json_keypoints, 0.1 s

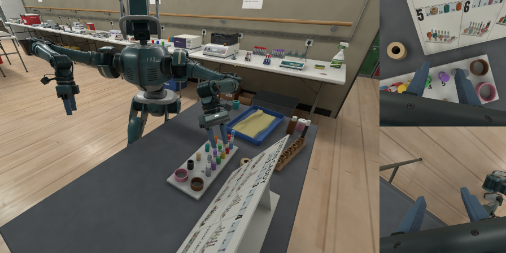R 427 -243 913, 18 0 -98, -92 -35 -17, 60. L 558 432 887, 39 29 -87, 57 -82 -2, 44. Base. Camera 1140 371 1333, -83 -8 -55, -10 99 1
{"right": {"points": [406.2, -243.5, 1031.5, 464.4, -229.0, 920.1, 390.5, -257.0, 906.7]}, "left": {"points": [511.0, 396.7, 991.1, 576.2, 406.0, 885.9, 539.8, 458.1, 887.2]}, "base": [0.0, 0.0, 0.000]}

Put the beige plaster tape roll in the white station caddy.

{"right": {"points": [406.3, -243.5, 1031.5, 464.4, -229.1, 920.0, 390.5, -257.1, 906.7]}, "left": {"points": [504.9, 427.8, 996.3, 563.4, 423.5, 886.4, 532.2, 482.3, 887.7]}}
